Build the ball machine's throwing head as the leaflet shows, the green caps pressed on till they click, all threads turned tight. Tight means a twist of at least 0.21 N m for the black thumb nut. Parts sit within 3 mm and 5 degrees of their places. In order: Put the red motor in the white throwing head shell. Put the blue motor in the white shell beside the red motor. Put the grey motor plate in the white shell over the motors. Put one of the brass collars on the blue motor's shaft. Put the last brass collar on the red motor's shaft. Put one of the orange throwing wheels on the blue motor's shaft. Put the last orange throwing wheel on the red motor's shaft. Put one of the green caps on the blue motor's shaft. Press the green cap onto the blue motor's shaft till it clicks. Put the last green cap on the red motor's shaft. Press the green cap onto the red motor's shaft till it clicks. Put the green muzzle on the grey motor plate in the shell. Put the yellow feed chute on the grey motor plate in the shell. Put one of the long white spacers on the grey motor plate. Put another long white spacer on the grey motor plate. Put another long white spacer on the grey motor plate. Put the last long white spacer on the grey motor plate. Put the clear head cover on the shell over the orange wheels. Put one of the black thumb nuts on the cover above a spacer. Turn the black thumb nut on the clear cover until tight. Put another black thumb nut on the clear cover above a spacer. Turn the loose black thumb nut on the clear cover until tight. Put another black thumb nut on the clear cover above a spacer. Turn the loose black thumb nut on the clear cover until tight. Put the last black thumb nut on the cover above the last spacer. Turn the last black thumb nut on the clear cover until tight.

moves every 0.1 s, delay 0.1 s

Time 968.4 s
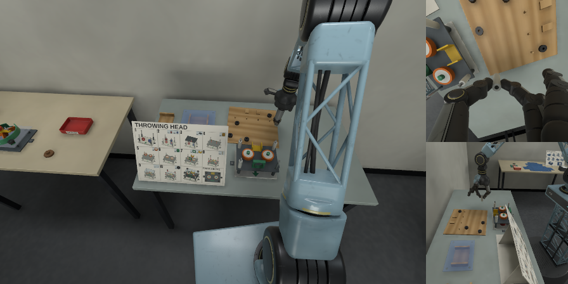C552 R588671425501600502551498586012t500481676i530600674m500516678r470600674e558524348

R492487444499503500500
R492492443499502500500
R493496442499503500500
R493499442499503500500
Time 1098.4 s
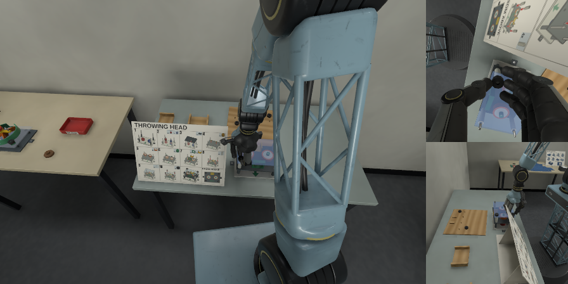C552 R538680377500600500481500598023t500478675i530518677m500524678r470518677e534509322

R500500500500515500500t500504499
R500501499500529500500
R500501499500542500500i500499500m500493498r500499500
R499500500500551500500t500506498e477504497
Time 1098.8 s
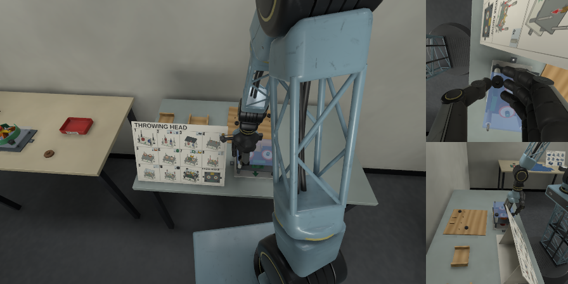C552 R538680377500600500511500599023t500477675i530519677m500524679r470520677e530509321

R499500500500554500500t500507498i500498500m500492498r500498500
R499501500500554500500t500508497m500491497r500498499
R500500500500554500500t500509497i500497499r500497499
R500500501500554499500t500510496m500490497
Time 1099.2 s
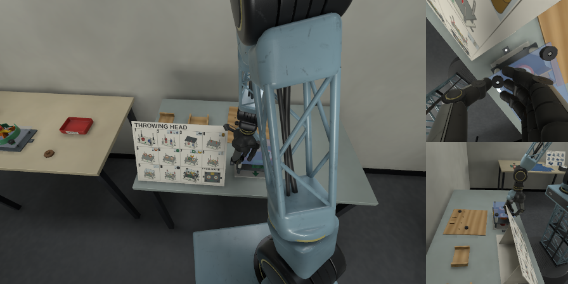C552 R538680377500600500571500570023t500478675i530518677m500524679r470518677e523510321

R500500501500554499500
R500500501500548500500t500511496i500498500m500489497r500498500
R501500501500537500500t500510497
R501500500500523500500
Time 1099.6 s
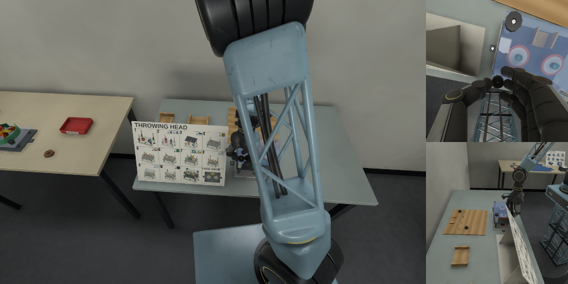C552 R538680377500600500600500501022t500478675i530516676m500524679r470516676e514513319

R501500500500510500500
R501500500t500511497
hold
Rt500509497
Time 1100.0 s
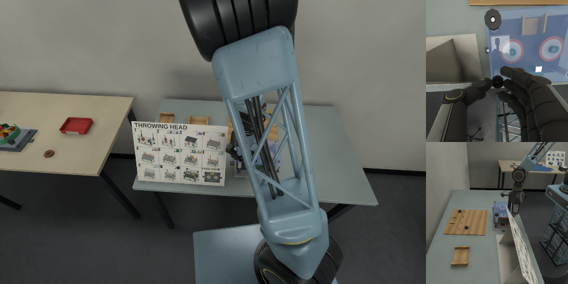C552 R537679377500600500598500480022t500478675i530515676m500523679r470515676e511514319

Rt500504499m500495499
Rt500499500m500499500
Ri500501500m500501500r500501500
Rt500499500
Ri500502500m500501499r500502500
Rt500499500i500502500m500501500r500502500
Rt500495499i500506500m500505499r500506500
Rt500493500i500509501m500504500r500509501
